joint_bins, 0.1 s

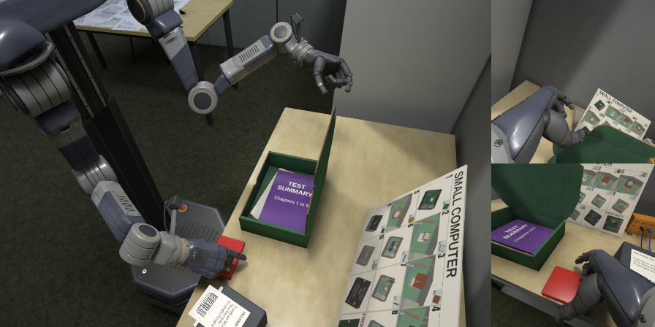R joints 22 -1 8 94 42 -73 -26, 431 -232 40, 0 48 -88, 100 1 0, 71, tips 15 -12 123, 15 105 124, 6 44 75, -10 40 66, -21 39 60. L joints -14 32 44 92 38 -73 19, 618 187 293, 38 -85 -37, -91 -41 0, 29, tips 15 -16 124, 15 -77 125, 6 -43 74, -10 -40 66, -22 -40 60. Torso joints 661. Base. Camera 688 -553 786, -30 62 -73, 93 35 -9

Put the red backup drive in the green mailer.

128 128 128 124 129 132 125 190 128 128 128 128 128 128 128 128 128 128 128 128 128 128 128 128 128 128 128 128 128 128 78 128 128 128 128 128 128 128 128 128 128 128 128 128 128 128 128 128 128 128
